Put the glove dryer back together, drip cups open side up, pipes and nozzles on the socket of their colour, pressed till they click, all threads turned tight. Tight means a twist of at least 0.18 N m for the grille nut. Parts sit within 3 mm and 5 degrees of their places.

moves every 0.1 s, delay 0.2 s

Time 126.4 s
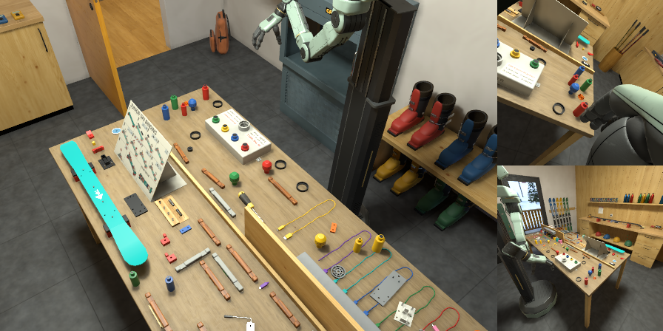C545 R524792776500600500406500466115t519487648i527625649m505626650r484626645e576770717

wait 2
Ri501500500m501500500r500488501
Ri502500500m502500500r500451492
Ri503500500m502500500r502430465
Rm502500500r503441438
Rr504473445
hold
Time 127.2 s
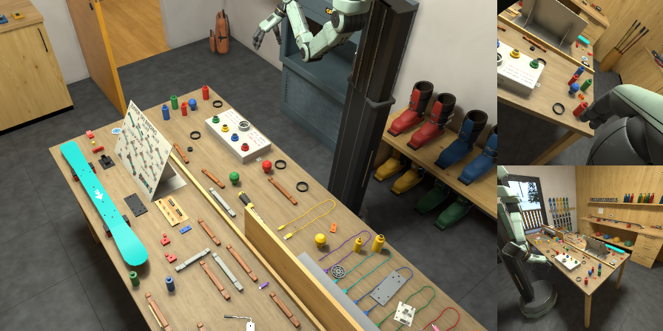C545 R524792776500600500406500466115t519487648i530625649m507626650r484562623e576770717

Rr500500491
Ri500499500
R498501493500501500500t500504501i500494501m500496500
R495503484500504500500t500507501i500491501m500493500
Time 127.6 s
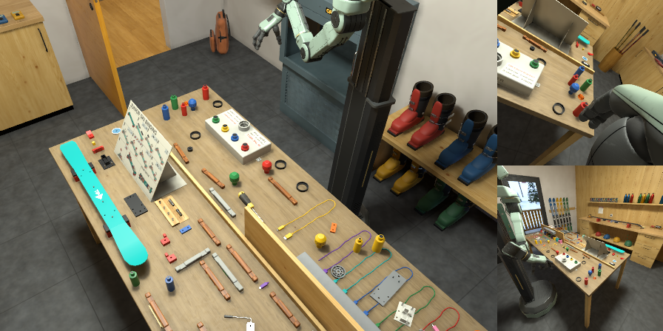C545 R524792776500600500406500466115t519487647i530625649m508626650r487548580e576770717

R490507471500507500500t500510501i500489500m500490500
R486509460500509500500t500510500i500490500m500490500
R484510453500510500500t500510500i500490500m500489500
R485510452500510500500t500510500i500495500m500489500
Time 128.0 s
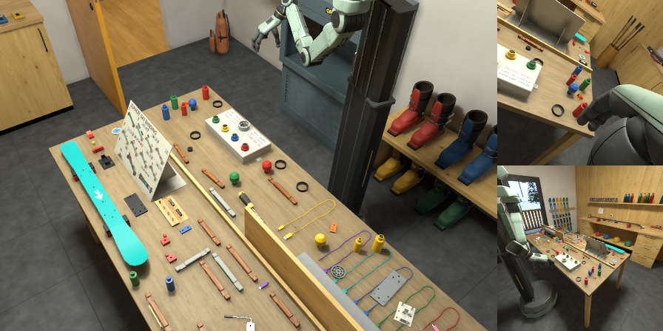C545 R521794766500600500404500473100t520496649i530613650m508617650r487548580e576778706

R486509451500509500500t500505500i500496500m500495500
R487508451499508500500t500505500i501497500m500496500
R489507450499506500500t500511500i500494500m500495499r500500499
R491505448499505501500t500501500i500499500m500498500r499500500
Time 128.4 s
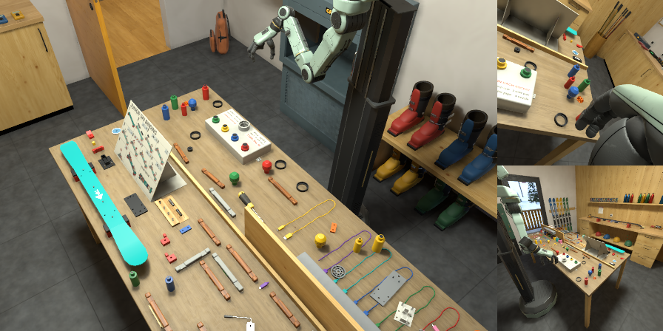C545 R514798745500600501401501488081t520506649i530605650m508606650r487548580e578788687

R492504448500504501500t500505500i500498500m500497500r499500500
R493503449500503500500t500496500i500502500m500501501r500500501
R493502449499503500500m500501500
R494502449
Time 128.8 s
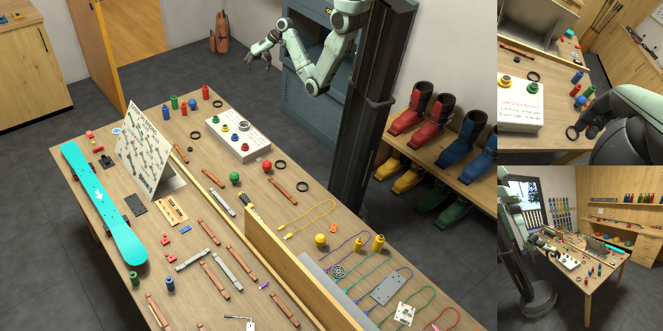C545 R510801722500600501400500496071t520512649i531602650m508602650r486548579e583794670

R495502448499501500500
R495501448
R496501448499501500500
R496501448
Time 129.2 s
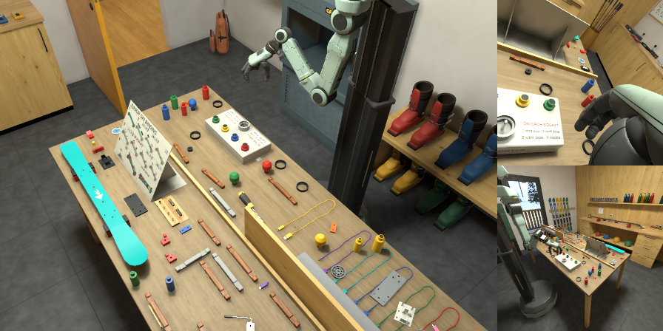C545 R507801698500600501400500499076t520509649i531603650m508604650r487548580e590796658

R498502449
R499503451
R500503451
R501503452499499501500
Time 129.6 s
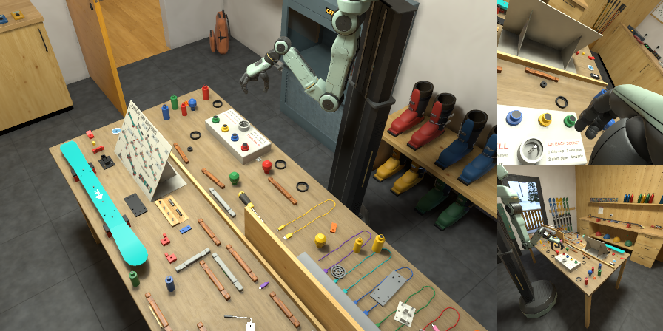C545 R505802675501600501400501500076t520509649i531603650m508604650r487548580e599796651

R502504453
R502505455499499500500
R503506455499498500500
R505506456
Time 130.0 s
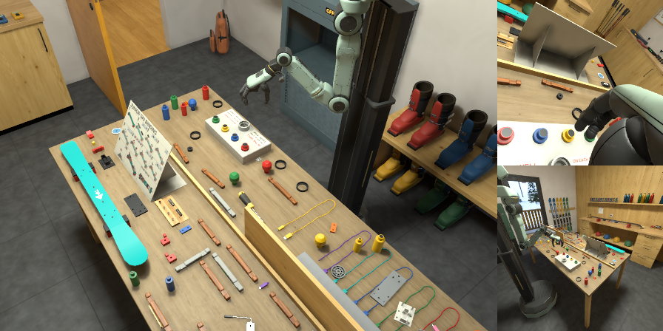C545 R506804654500600501400500499076t520509649i530603650m508604650r487548580e606796651

R506507456499498500500
R507508455499497500500
R508508455499497500500
R509509454499497500500
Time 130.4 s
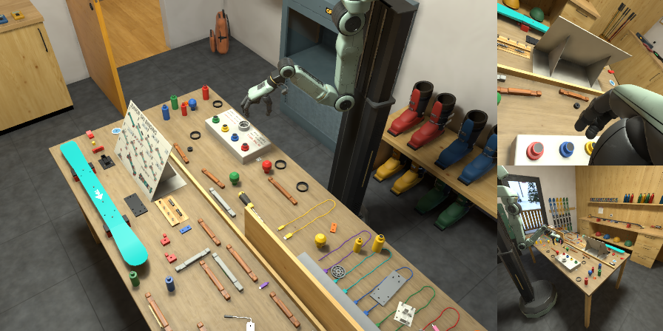C545 R508806634500600501400500497076t520509649i530603650m508604650r487548580e608796654

R511510453499496500500
R512511453499496500500
R513511452499496500500
R514511452499496500500
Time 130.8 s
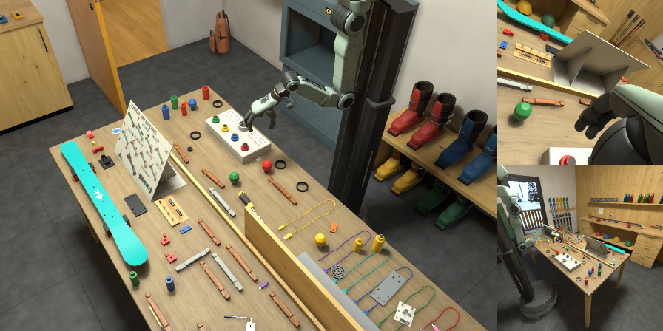C545 R512811613500600501400500492076t520509649i530603650m508604650r487548580e606796657

R516512452499497500500
R517512452499497499500
R518512453499497499500
R518512453
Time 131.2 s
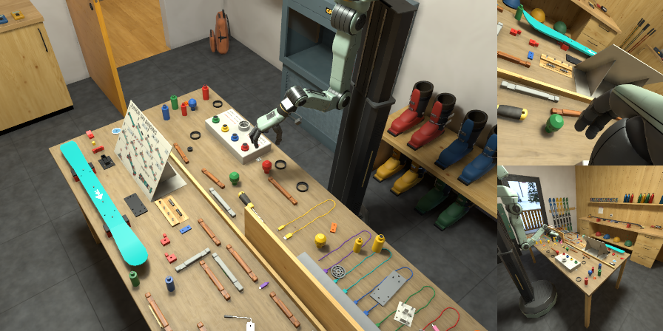C545 R519816591499600501401500487076t520509649i530603650m508604650r487548580e601796655

R519512453499498500500
R521512454
R522512455
R523512455
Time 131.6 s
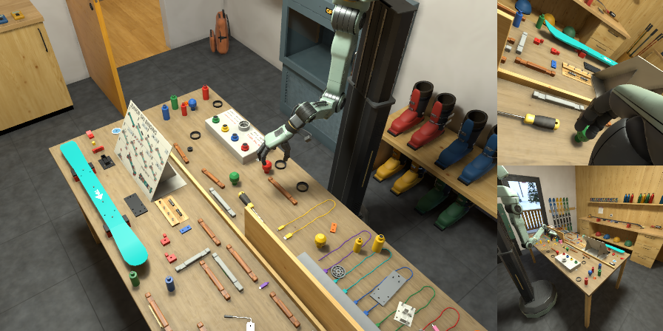C545 R527822570499600500401499484076t520509649i530603650m508604650r487548580e595796647

R524512456
R525511457500500499500
R526511457
R526511457
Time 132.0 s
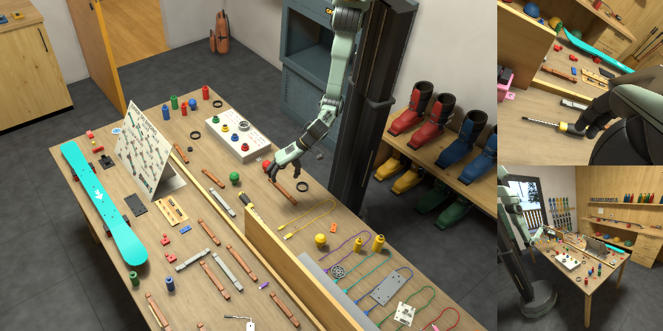C545 R539828547499600501401500484076t520509649i530603650m508604650r487548580e593795635

R525511458
R522510463
R517508471499501500500
R510505482
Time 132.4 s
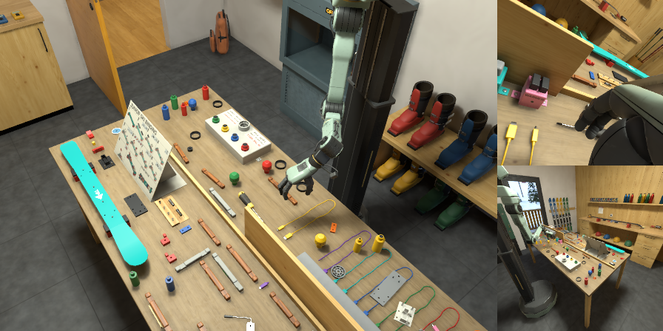C545 R550833528500600501401500484076t520509649i530603650m508604650r487548580e593791621

R504501493499500499500
R501500500
hold
hold
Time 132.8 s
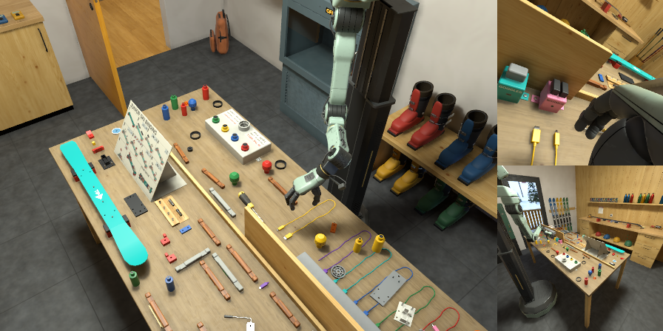C545 R553834523500600500401500485076t520509649i530603650m508604650r487548580e593790617

B499500498
B497500492
B493500482
B489500472
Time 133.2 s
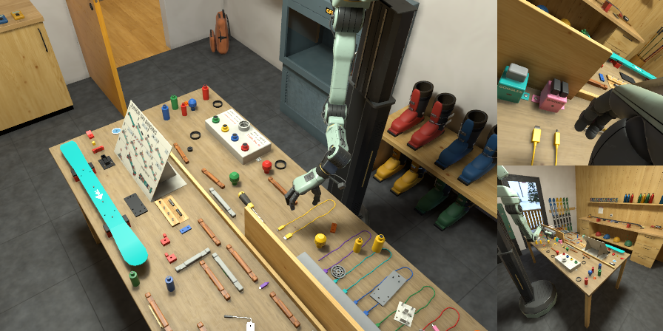C545 R553834524500600500401500485076t520509649i530603650m508604650r487548580e593790617

R500499501 B485500464
R500499501 B482501456
B480501449
B478501444
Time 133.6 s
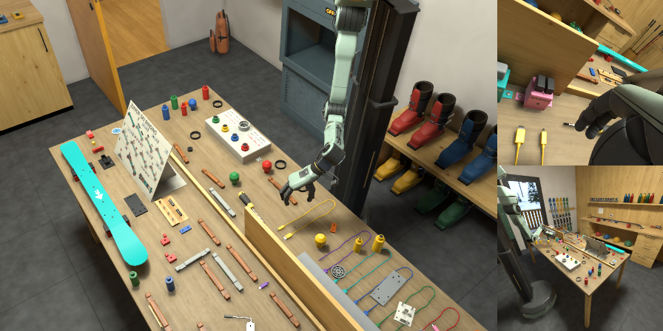C545 R545834532500600500400500494076t520509649i530603650m508604650r487548580e595790622

B476501441
R500500501 B474502438
B474502437
B475502439
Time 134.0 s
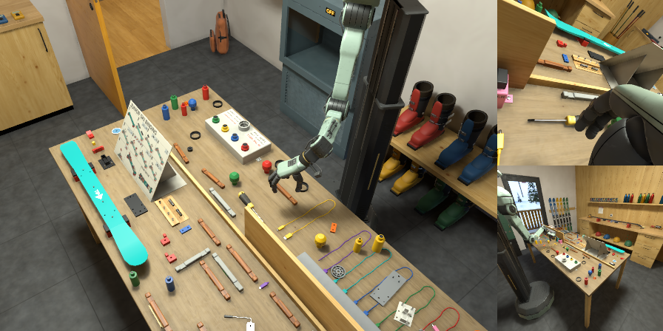C545 R534834550500600500401500512076t520509649i530603650m508604650r487548580e599790629

B476501442
B478501446
B480501449
B482501455
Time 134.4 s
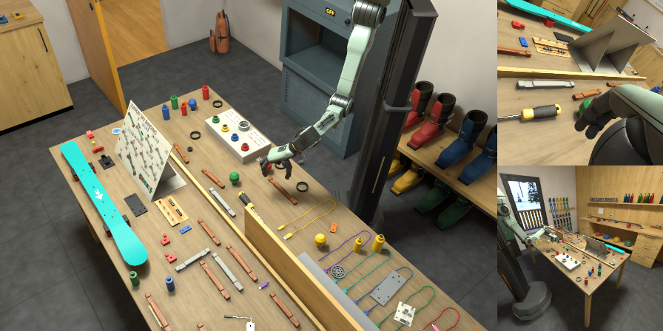C545 R525834573500600500405500533076t520509649i530603650m508604650r487548580e604790636

B485501463
R500500499 B489501472
B492501481
B496500491
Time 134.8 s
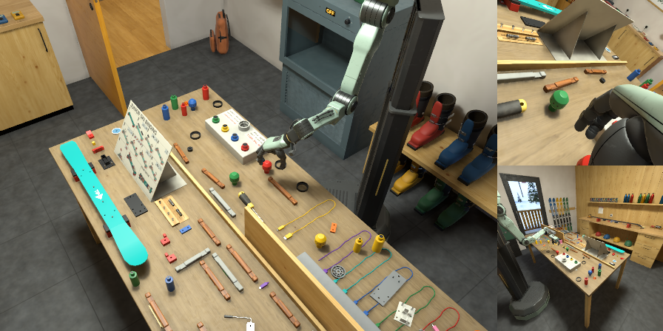C545 R522834585500600500410500543076t520509649i530603650m508604650r487548580e608790640

R500500499 B502500497
B509500495
B518500490
B527500484
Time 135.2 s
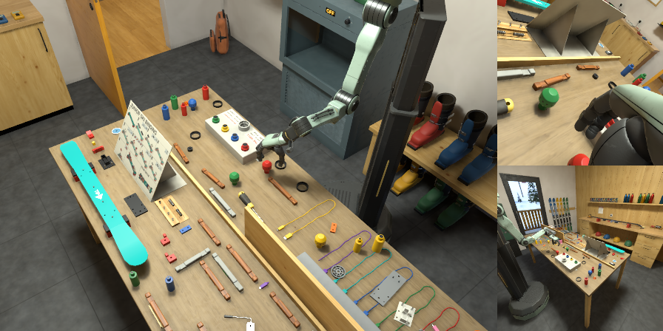C545 R521834588500600500411500545076t520509649i530603650m508604650r487548580e607790640

B535500479
R497501502 B541499475
B547499472
B552499471
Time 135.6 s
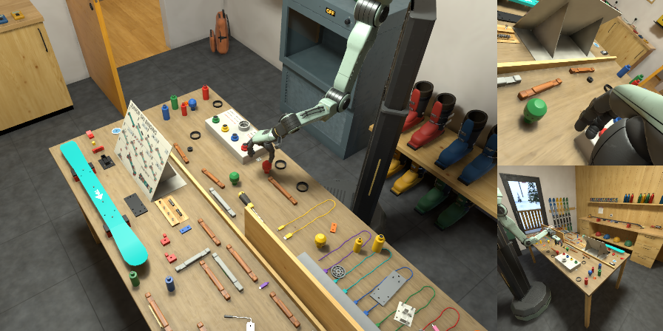C545 R505834598500600500413500550076t520509649i530603650m508604650r487548580e592790647

B556499469
B559498467
B560498466
B559498468
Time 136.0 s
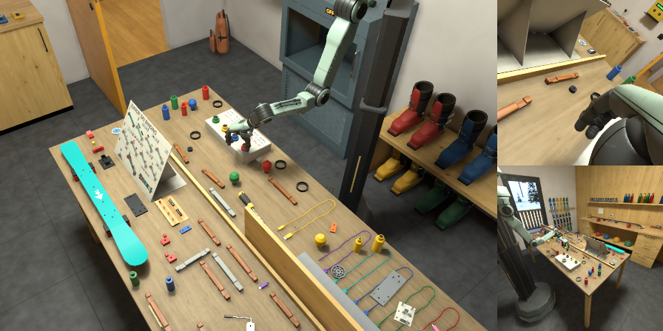C545 R477834620500600500418500557076t520509649i530603650m508604650r487548580e568790661

B557498469
B554498471
B550499474
B545499477
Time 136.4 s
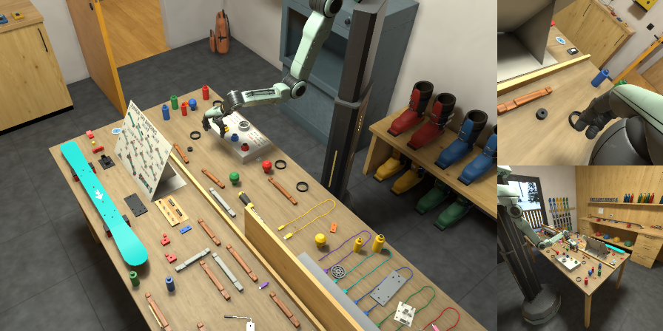C545 R449834646500600500424500566076t520509649i530603650m508604650r487548580e544790678

B538499478
B531499482
R502499498 B523499488
R502499498 B514500494
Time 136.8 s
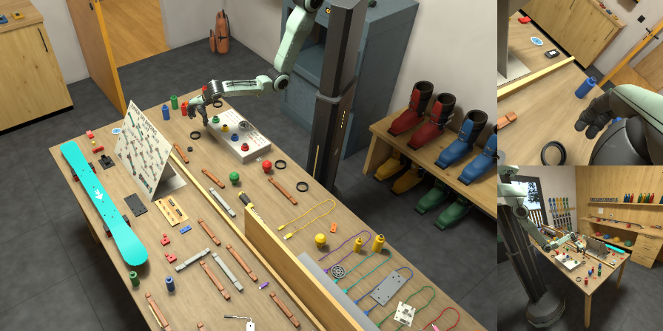C545 R430834667500600500429501571076t520509649i530603650m508604650r487548580e528790690

hold
hold
hold
hold
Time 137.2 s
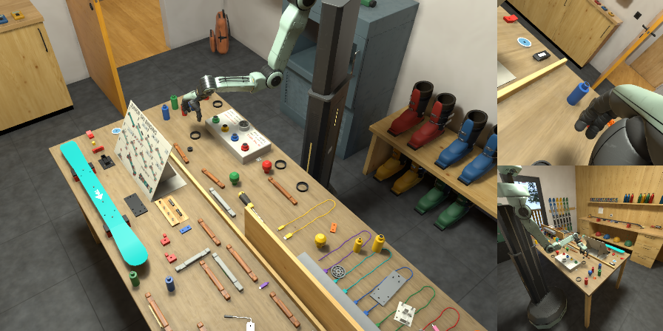C545 R425834672500600500431501572076t520509649i530604650m508604650r487548580e525790692

hold
hold
hold
hold
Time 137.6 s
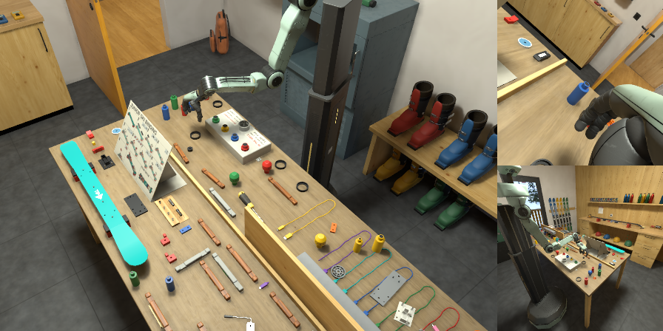C545 R426834672500600500431500572076t520509649i530603650m508604650r487548580e525790692

R500508499
R499517499
R498526499
R497534499
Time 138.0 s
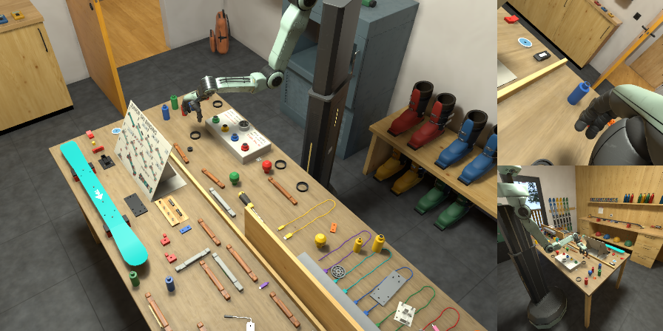C545 R426837672500600500431500572076t520509649i530603650m508604650r487548580e526790692

R498537498
R498535498
R499528499
R500520500
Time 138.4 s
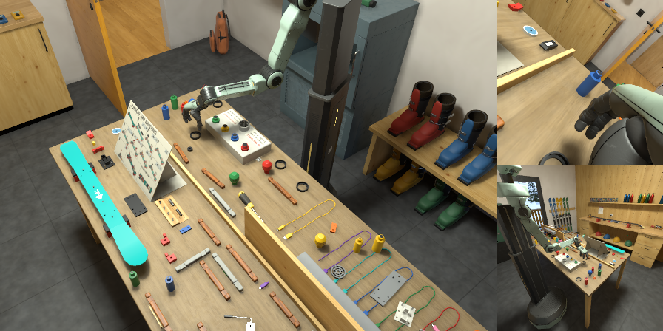C545 R425852671501600500431500572076t520509649i530603650m508604650r487548580e525790692

R500510500
hold
hold
R500508501
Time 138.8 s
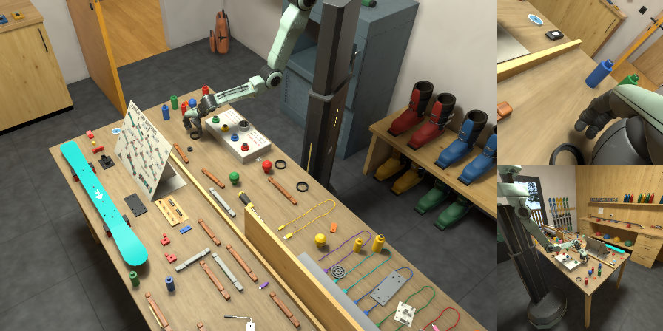C545 R424859671500600500431500572076t520509649i530603650m508604650r487548580e524790692

R499516501
R499516501
R500512500
hold
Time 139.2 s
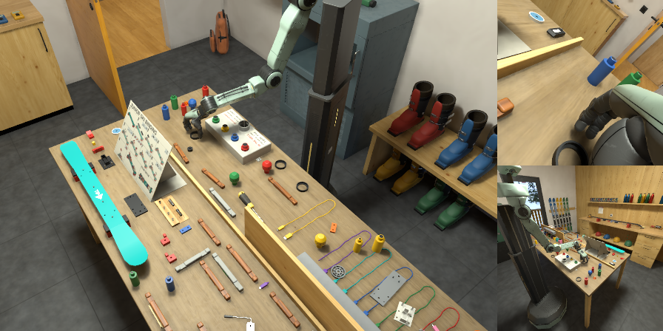C545 R424864671500600500431500572076t520509649i530604650m508604650r487548580e523789691

R501501500
hold
hold
R499502500
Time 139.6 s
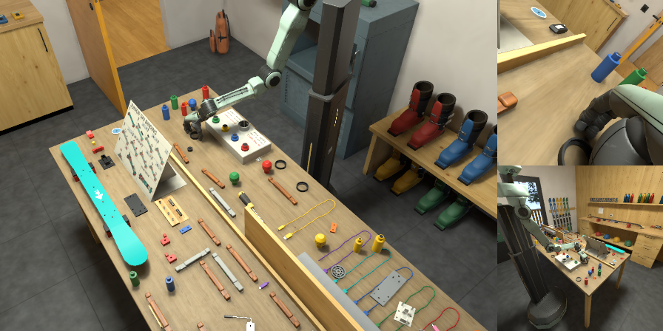C545 R424866671500600500431500572076t520509649i530603650m508604650r487548580e523789691

R499503500
R500502500
hold
hold
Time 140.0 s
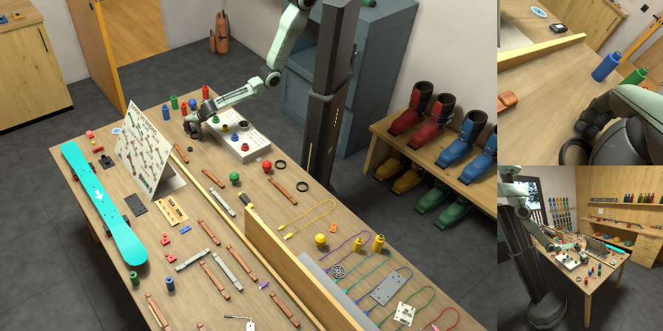C545 R424867671500600500431500572076t520509649i531604650m508604649r487548580e523789691

R500500500
R500499500t500501500i500499500m501498501
Rt500505500i500496500m500495501
Rm500495500
Rt500504500i500495500m500495500
Rt500504500i500495500m500495500
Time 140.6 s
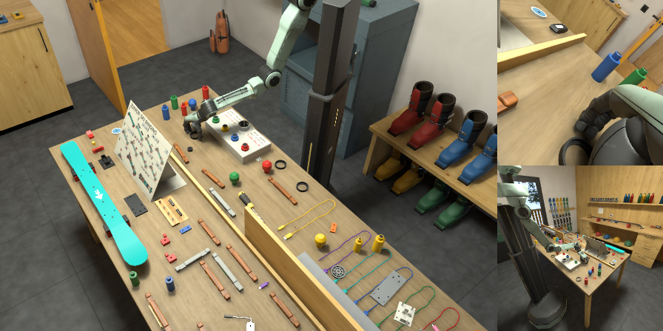C545 R424866671500600500431500572069t520512649i530601650m508600650r487548580e523789691

Rt500504500i500495500m500495500
Rt500504500i500495500m500495500
Rt500504500i500495500m500495500
Rt500504500i500495500m500494500
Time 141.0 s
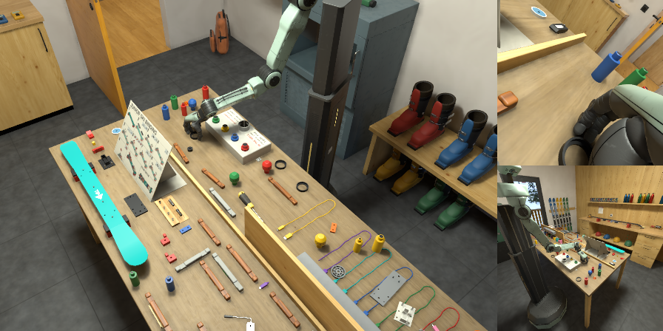C545 R424866671500600500431500572060t520516649i530595650m508595650r487548580e523789691

Rt500504500i500495500m500495500
Rt500499500i500495500m500500499
Ri500495500
Ri500495500
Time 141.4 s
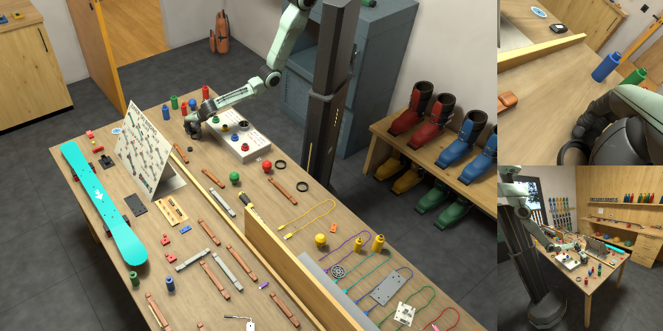C545 R424866671500600500431500572053t520518649i530589650m508591650r487548580e523789691

Ri500494500
Rt500503499i500499499
Rt500508499i500499499m500498500r500500498
Rt500511499i500498499m500497500r500500496
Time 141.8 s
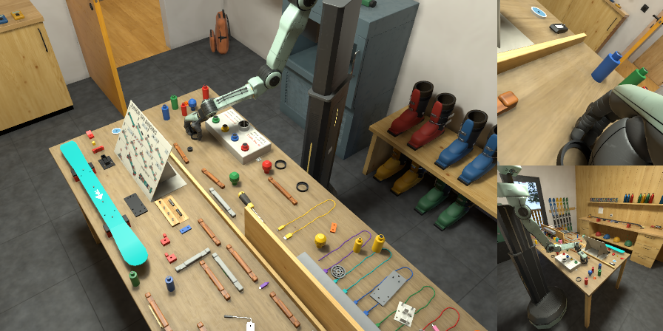C545 R424866671500600500431500572053t520516649i531584650m508591649r487548580e523789691

Rt500508500
Ri499495499m500496499r500500496
Rt501507499i499494499r500500497
Rr500500497
